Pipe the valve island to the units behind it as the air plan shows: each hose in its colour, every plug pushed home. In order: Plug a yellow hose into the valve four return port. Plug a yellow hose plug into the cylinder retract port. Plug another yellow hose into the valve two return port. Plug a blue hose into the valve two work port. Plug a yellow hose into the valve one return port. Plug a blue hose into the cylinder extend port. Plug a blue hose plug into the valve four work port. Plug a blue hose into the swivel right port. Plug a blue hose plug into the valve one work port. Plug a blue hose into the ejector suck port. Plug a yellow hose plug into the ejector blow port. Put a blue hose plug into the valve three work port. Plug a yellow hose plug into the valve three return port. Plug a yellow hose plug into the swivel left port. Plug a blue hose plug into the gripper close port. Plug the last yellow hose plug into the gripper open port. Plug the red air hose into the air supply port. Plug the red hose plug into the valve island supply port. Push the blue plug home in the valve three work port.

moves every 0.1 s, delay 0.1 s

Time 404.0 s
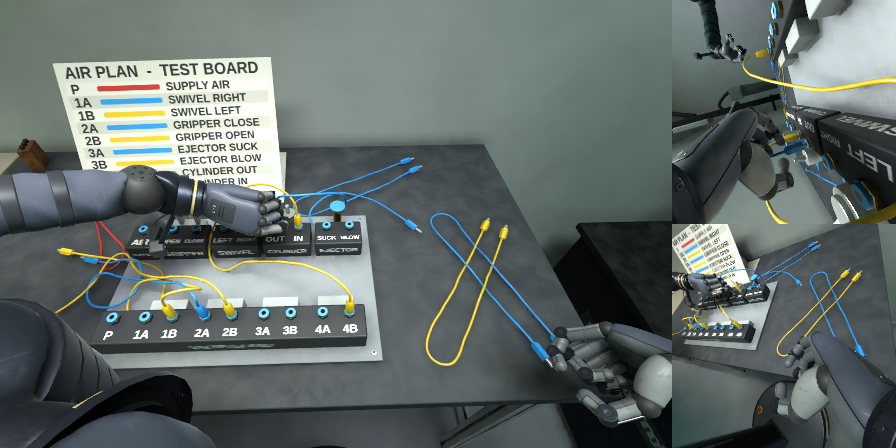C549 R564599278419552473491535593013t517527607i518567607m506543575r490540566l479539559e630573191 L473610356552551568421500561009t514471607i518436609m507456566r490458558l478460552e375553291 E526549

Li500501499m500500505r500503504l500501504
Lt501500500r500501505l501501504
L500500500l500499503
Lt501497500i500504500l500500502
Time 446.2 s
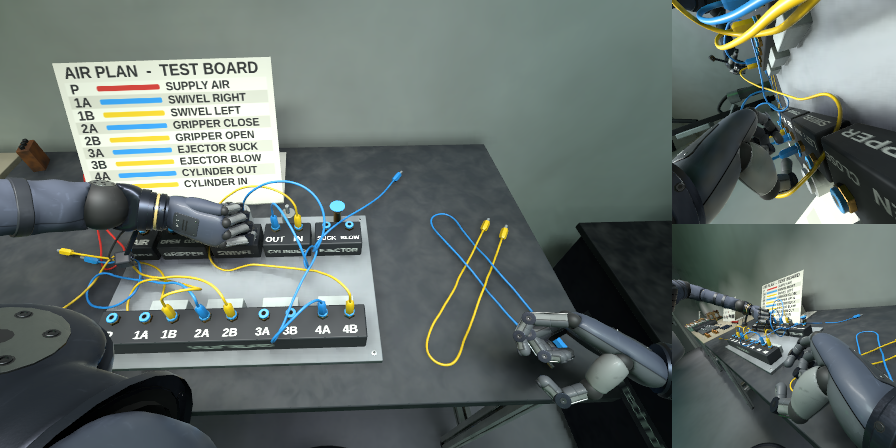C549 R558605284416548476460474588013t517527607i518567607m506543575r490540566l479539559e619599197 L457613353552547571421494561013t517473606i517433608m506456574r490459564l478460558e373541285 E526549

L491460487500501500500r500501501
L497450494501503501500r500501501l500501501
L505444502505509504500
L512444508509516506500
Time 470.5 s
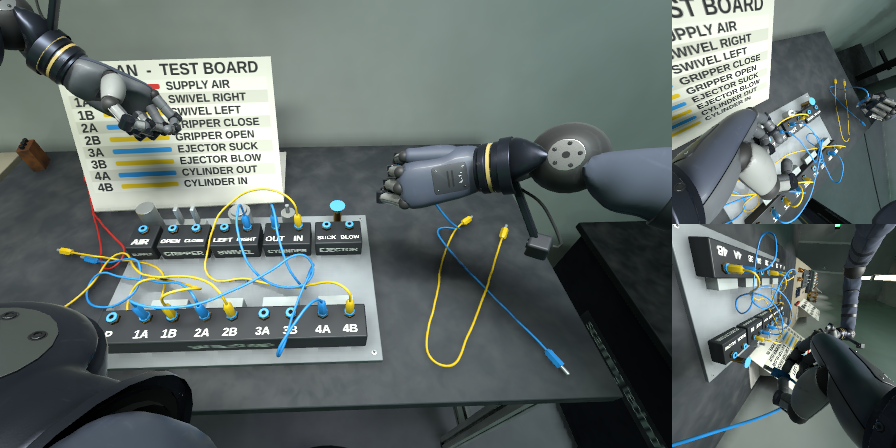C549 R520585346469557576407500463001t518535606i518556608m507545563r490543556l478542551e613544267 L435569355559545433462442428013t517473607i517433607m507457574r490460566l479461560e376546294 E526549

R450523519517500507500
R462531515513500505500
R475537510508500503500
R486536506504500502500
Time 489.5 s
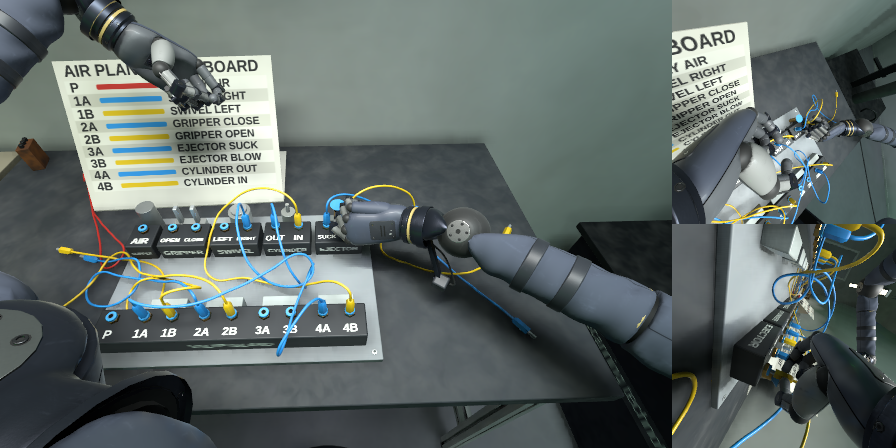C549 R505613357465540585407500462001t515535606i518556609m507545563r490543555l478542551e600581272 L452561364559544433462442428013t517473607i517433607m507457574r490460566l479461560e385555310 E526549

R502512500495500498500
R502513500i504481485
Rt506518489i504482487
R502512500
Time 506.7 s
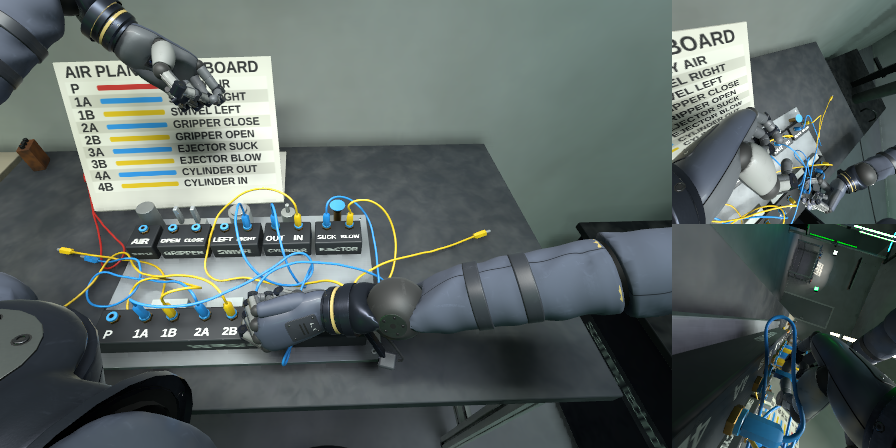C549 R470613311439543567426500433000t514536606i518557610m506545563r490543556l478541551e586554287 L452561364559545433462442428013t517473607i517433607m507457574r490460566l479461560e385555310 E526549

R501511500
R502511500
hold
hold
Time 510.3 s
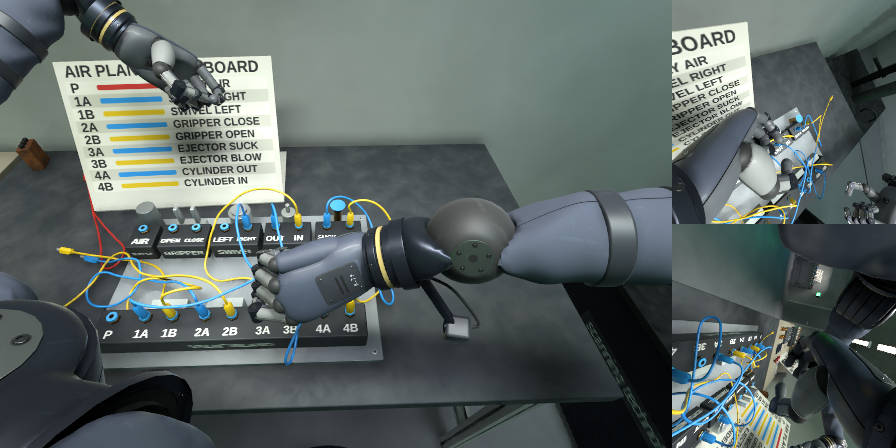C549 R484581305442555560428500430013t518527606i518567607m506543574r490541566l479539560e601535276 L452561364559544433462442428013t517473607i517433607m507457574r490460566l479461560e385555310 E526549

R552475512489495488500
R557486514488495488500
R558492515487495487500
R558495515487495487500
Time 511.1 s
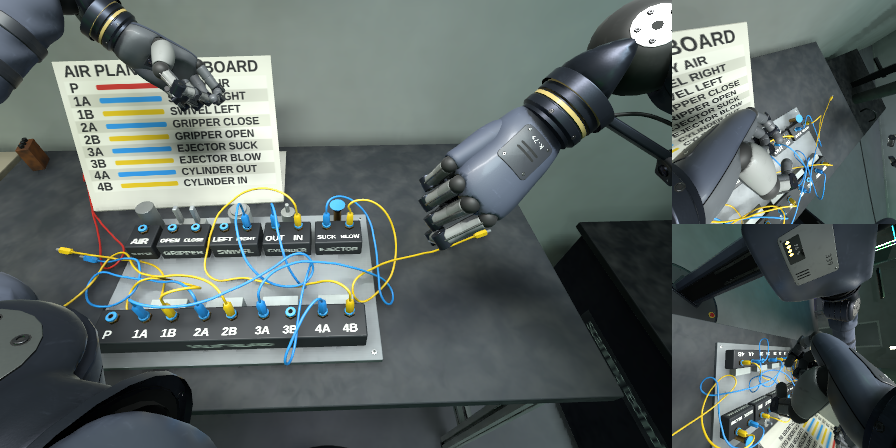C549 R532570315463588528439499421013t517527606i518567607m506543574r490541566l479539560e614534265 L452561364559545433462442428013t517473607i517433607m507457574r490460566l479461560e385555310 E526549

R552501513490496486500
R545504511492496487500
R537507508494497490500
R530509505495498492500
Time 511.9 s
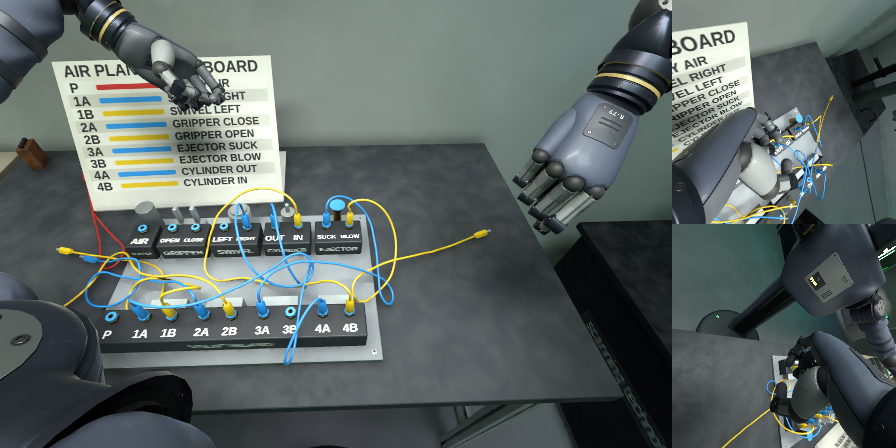C549 R563574320484598509446499416013t517527606i518567607m506543574r490541566l479539560e610532267 L452561364559545433462442428013t517473607i517433607m507457574r490460566l479461560e385555310 E526549

R500500500500500499500
hold
hold
B500500507
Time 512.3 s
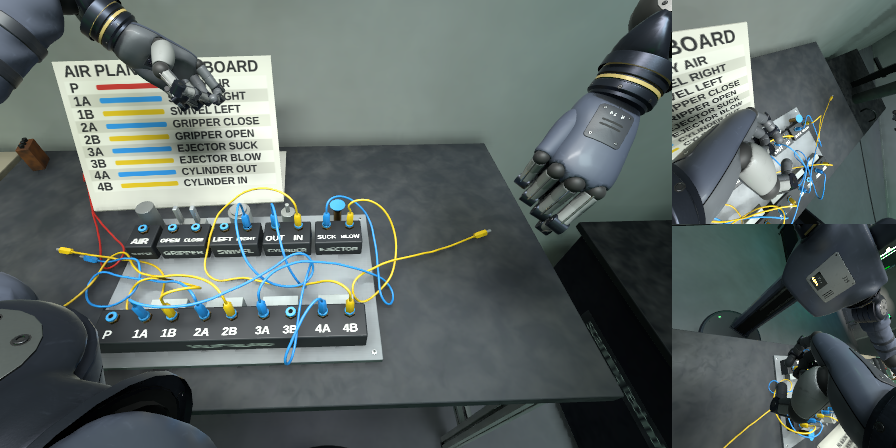C549 R563574320485598509446500416013t517527606i518567607m506543574r490541566l479539560e610532268 L452561364559544433462442428013t517473607i517433607m507457574r490460566l479461560e385555310 E526549

B500500521
R499500500 L499500499 B500500539
B500500553
L496500500 B500500562
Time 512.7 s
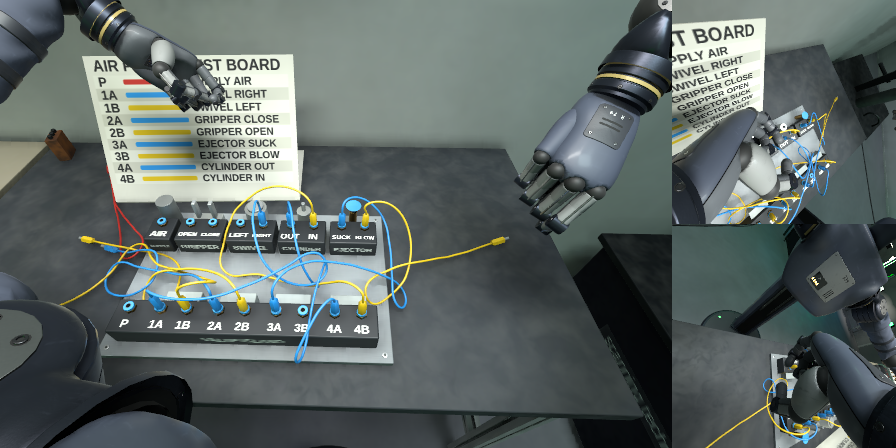C549 R563574320485598509446500416013t517527606i518567607m506543574r490541566l479539560e610532265 L452561364559545433462442428013t517473607i517433607m507457574r490460566l479461560e386555312 E526549

R498500500 B500500567
B500500566
B500500560
L501500499 B500500549
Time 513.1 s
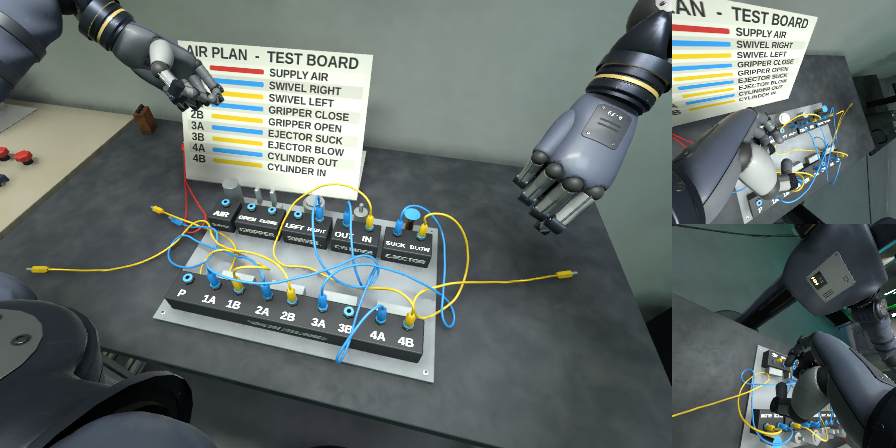C549 R563574320485599509446500416013t517527606i518567607m506543574r490541566l479539560e611532265 L452561364559544433462442428013t517473607i517433607m507457574r490460566l479461560e387555312 E526549

B500500534
B500500517
R503500499 L503499500500500500500
hold
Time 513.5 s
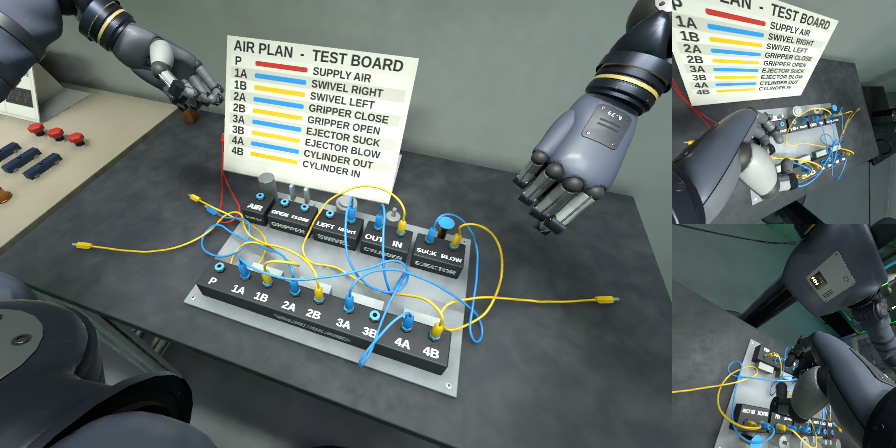C549 R563574320486599509446500416013t517527606i518567607m506543574r490541566l479539560e610532268 L452561364559544433462442428013t517473607i517433607m507457574r490460566l479461560e385555309 E526549

L502500500
hold
hold
hold
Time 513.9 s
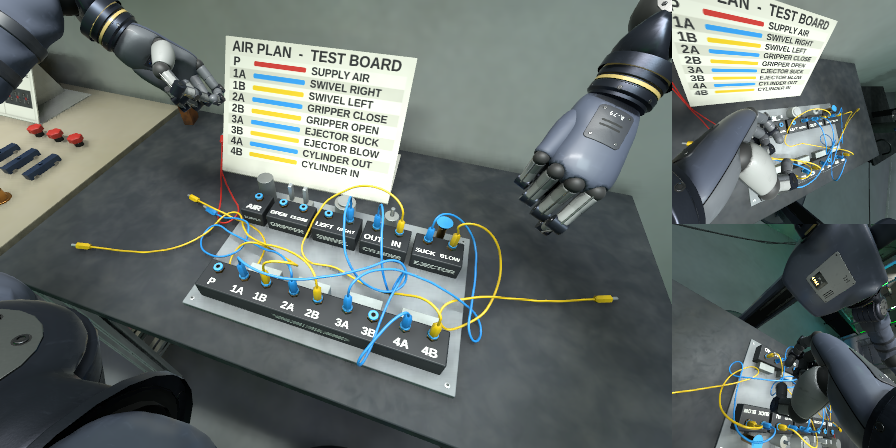C549 R563574320485598509446500416013t517527606i518567607m506543574r490541566l479539560e610532267 L452561364559544433462442428013t517473607i517433607m507457574r490460566l479461560e385555310 E526549

hold
R506501501500498497500
R512503502500497494500
R520510504499495490500
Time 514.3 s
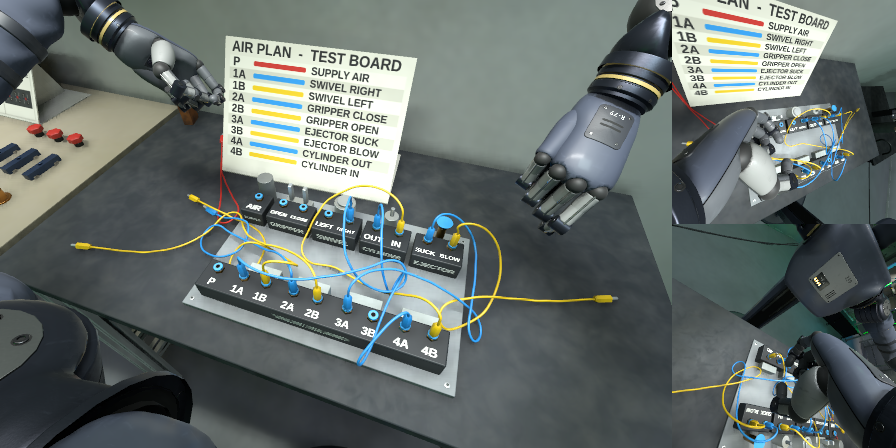C549 R565574320488599509448502415013t517527606i518567607m506543574r490541566l479539560e610532268 L452561364559544433462442428013t517473607i517433607m507457574r490460566l479461560e385555310 E526549

R528519504499492486500e492494506
R535529504498488483500e487486507
R540535503497486481500
R543539501495485480500
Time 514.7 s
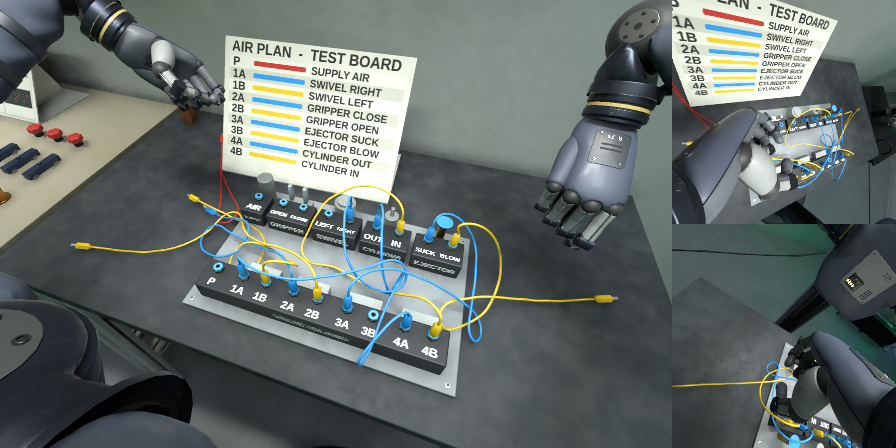C549 R578584322508599506461509408013t517527606i518567607m506543574r490541566l479539560e606529270 L452561364559544433462442428013t517473607i517433607m507457574r490460566l479461560e385555310 E526549

R544542500494484480500
R543542501493484481500
R541542500493484482500
R536539500493485484500
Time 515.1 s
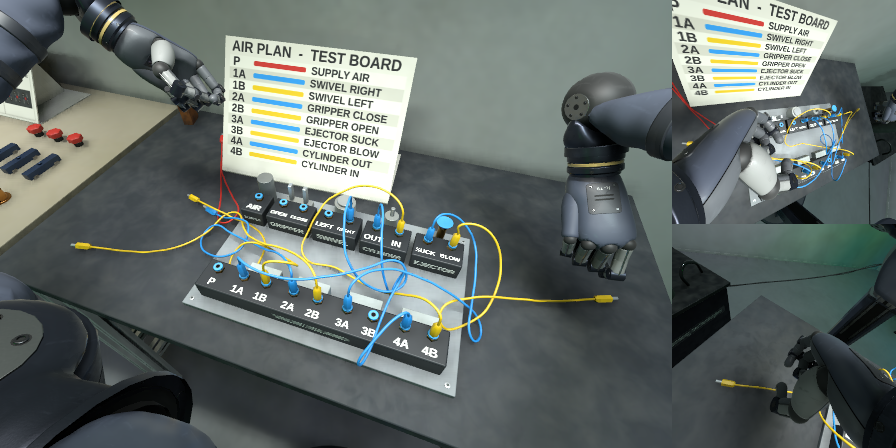C549 R598601322534594502486507401013t517527606i518567607m506543574r490541566l479539560e603534274 L452561364559544433462442428013t517473607i517433607m507457574r490460566l479461560e385555310 E526549

R529536499493487486500
R518533500496492491500
R509530500498496496500
R503523499
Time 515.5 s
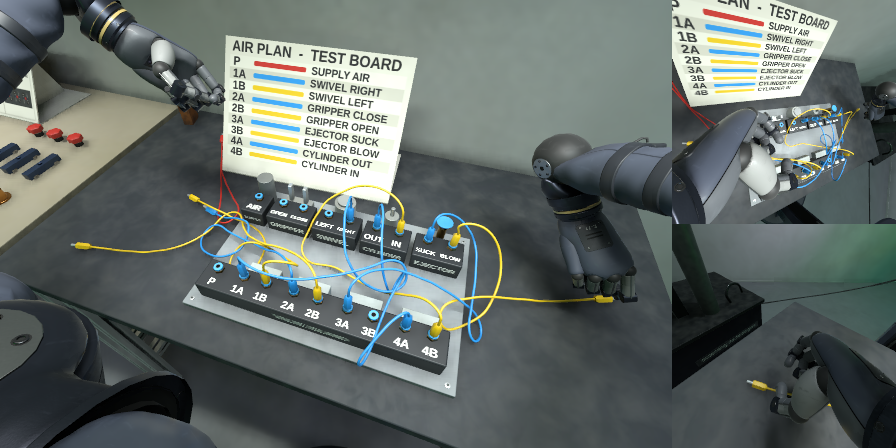C549 R610616322549587501502500400013t517527606i518567607m506543574r490541566l479539560e600542278 L452561364559544433462442428013t517473607i517433607m507457574r490460566l479461560e385555309 E526549

R500516499
hold
R499502500
R500500500
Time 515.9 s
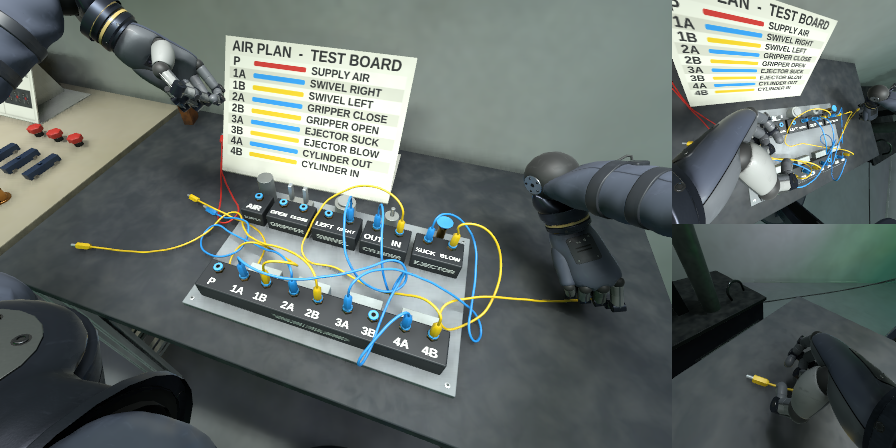C549 R610621322550587501503500400013t517527606i518567607m506543574r490541566l479539560e599547280 L452561364559544433462442428013t517473607i517433607m507457574r490460566l479461560e385555310 E526549

hold
R501501500
R505504500
R510508500
R515511501500499499500
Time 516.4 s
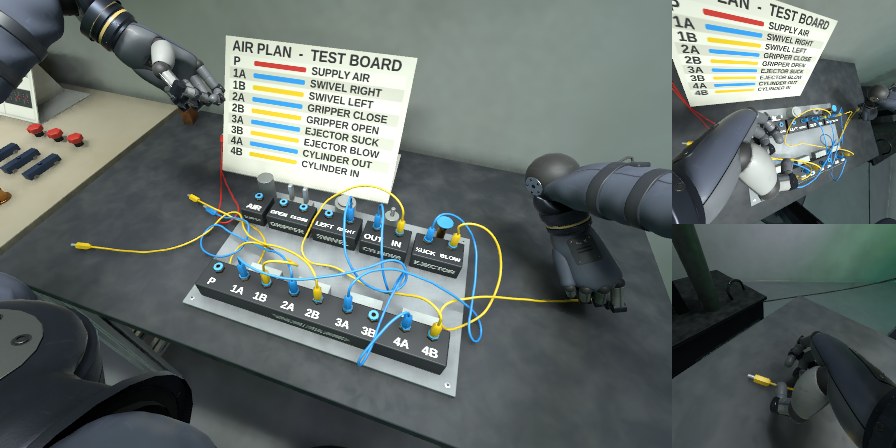C549 R611623322550587501503500400013t517527606i518567607m506543574r490541566l479539560e599547280 L452561364559544433462442428013t517473607i517433607m507457574r490460566l479461560e385555310 E526549

R518513501
R515515501
R511515501
R505514500
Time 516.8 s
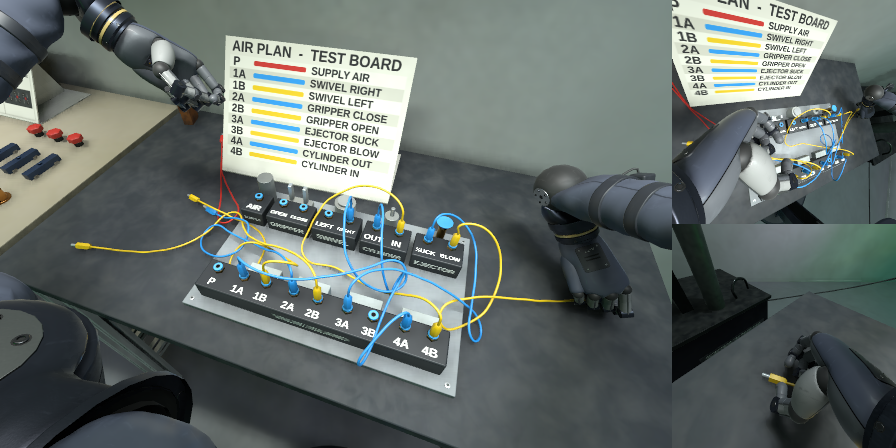C549 R618629322550586502504500400013t517527606i518567607m506543574r490541566l479539560e599552280 L452561364559544433462442428013t517473607i517433607m507457574r490460566l479461560e385555310 E526549

R502512500
R500510500
R500507500
R500503500
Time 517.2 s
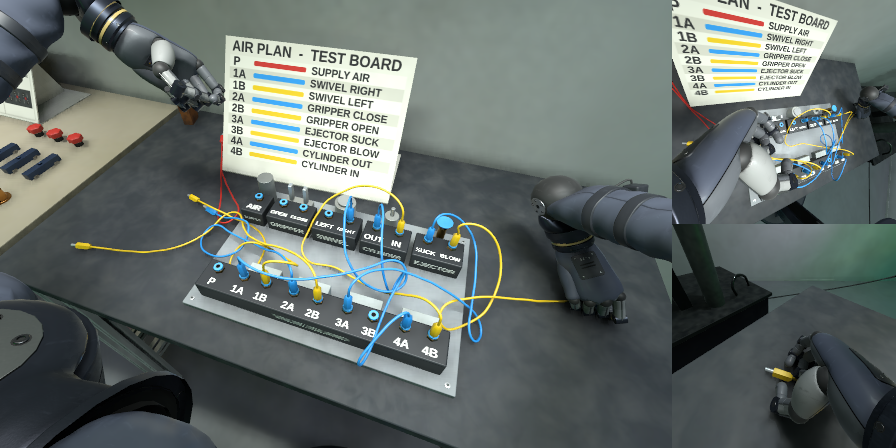C549 R619634322550586502504500400013t517527606i518567607m506543574r490541566l479539560e598556280 L452561364559544433462442428013t517473607i517433607m507457574r490460566l479461560e385555310 E526549

hold
hold
hold
Rt500504500i500496500
hold
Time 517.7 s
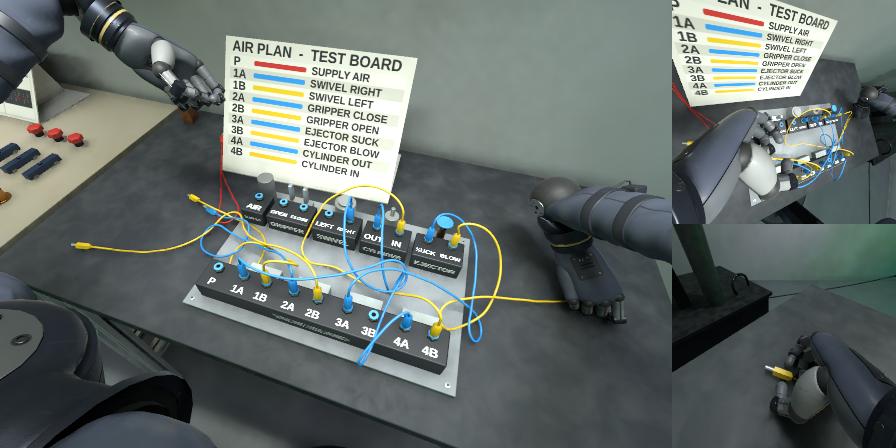C549 R619634323550586502504500400012t517528606i518567607m506543574r490541566l479539560e598556280 L452561364559544433462442428013t517473607i517433607m507457574r490460566l479461560e385555310 E526549

Ri500495500
Ri501496500
Rt500502501i501496501
Ri500496500
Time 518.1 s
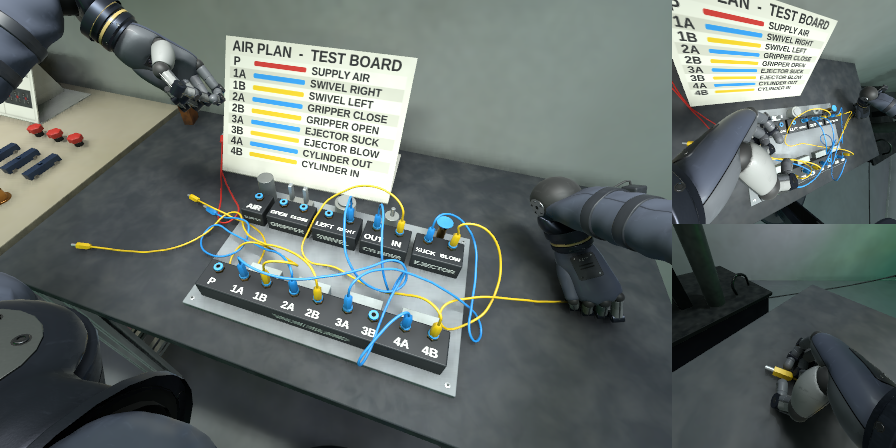C549 R619634323550586502504500400005t518532606i518561607m506543574r490541566l479539560e598556280 L452561364559544433462442428013t517473607i517433607m507457574r490460566l479461560e385555310 E526549

Rt500503500i500495500
Rt499502500i499500500
Rt500506497i501494497m500500499r500500499l500500499
R501498500t501513493i503487493m500500497r500500497l501500497
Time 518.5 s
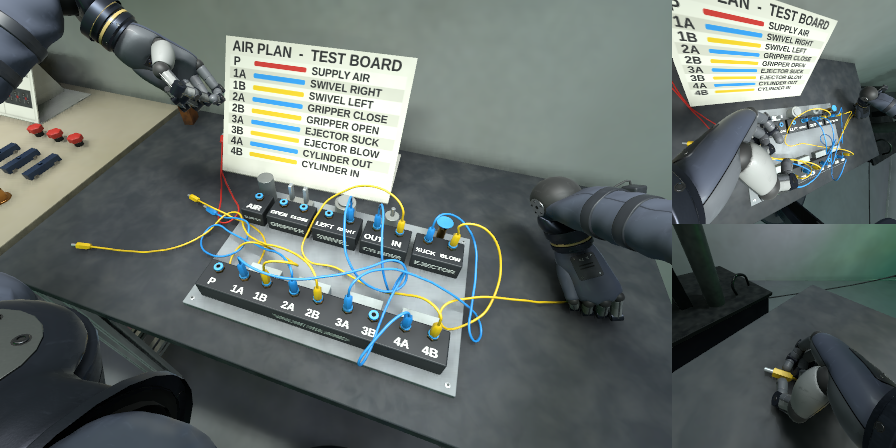C549 R619634323550586502504500400003t518533607i518559608m506543574r490541566l479539560e598556280 L452561364559544433462442428013t517473607i517433607m507457574r490460566l479461560e385555310 E526549

R500495500t502518490i504482489
R500492500t501513493i501486492m500500497r500500497l501501497
R499488499501500501500t502509495i498492495m500500497r500500497l501500497
R499483498500500502500t501507496i500493496m500500497
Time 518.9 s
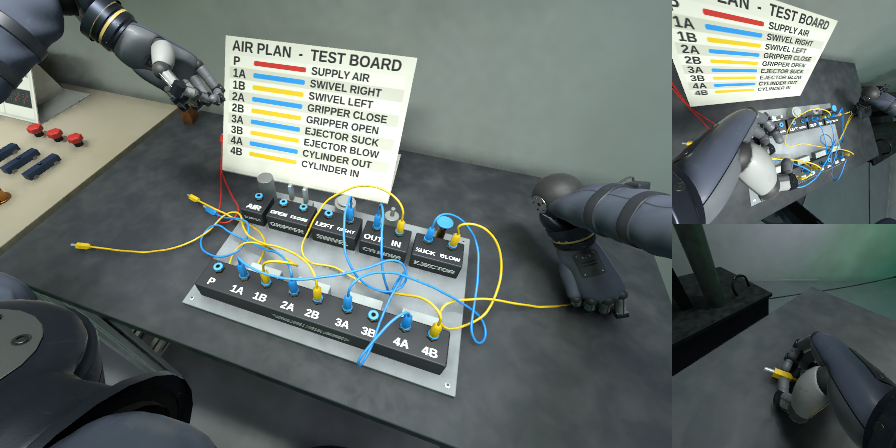C549 R619632322550586502504500400000t517535606i519557608m506543570r490541562l479540556e599555280 L452561364559544433462442428013t517473607i517433607m507457574r490460566l479461560e385555310 E526549

R497476496500500505500m500500497r500500497l500500498
R494468493500501508500m500500497l500500498
R487460487500502511500t501508496i501492496m500500497r500501497l500500498
R479456480499502516500t501510495i502490495m500500497l500501498e521467477
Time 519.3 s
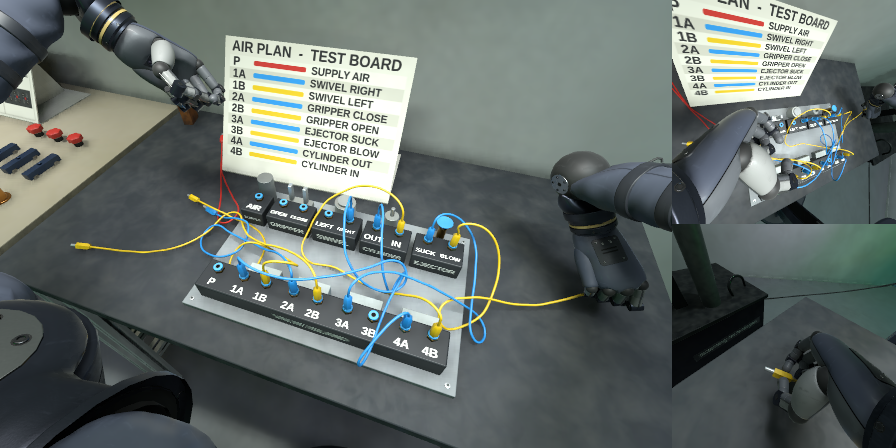C549 R616620320542591502503501400001t517534606i519557607m507543566r490540559l479539554e603547276 L452561364559544433462442428013t517473607i517433607m507457574r490460566l479461560e385555309 E526549

R472454474499502520500t501512493i502489493m500501498r499501498e523468472
R468456470499502522500t502514493i503487492m500501498r499501498e521469470
R464460470500503523500t502516491i503486490l500501499e517470470
R460464471500503524500t502517490i504484489m500501499r500501499e516480472
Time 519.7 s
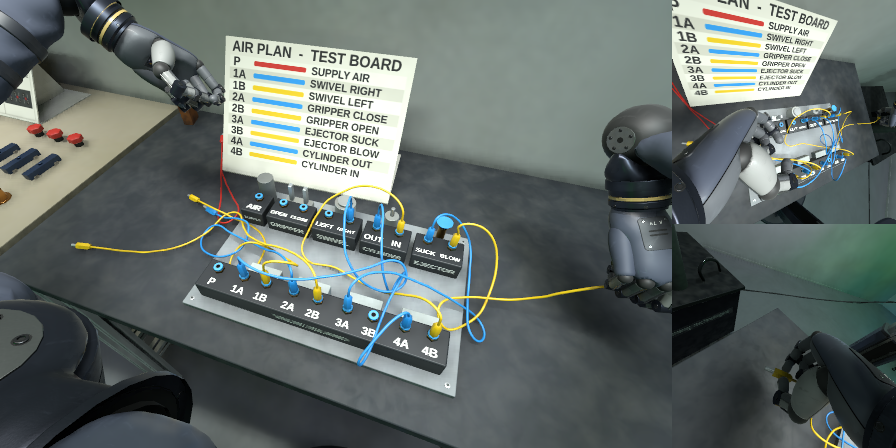C549 R603601309515599501500501400001t518535606i518557608m507544563r490542557l479540552e613533265 L452561364559544433462442428013t517473607i517433607m507457574r490460566l479461560e385555310 E526549

R456468473499503524500r500501499l500501499e515489474
R452473475499503524500e513496479
R448478478500503524500e511500483
R445483480500503524500e509504487
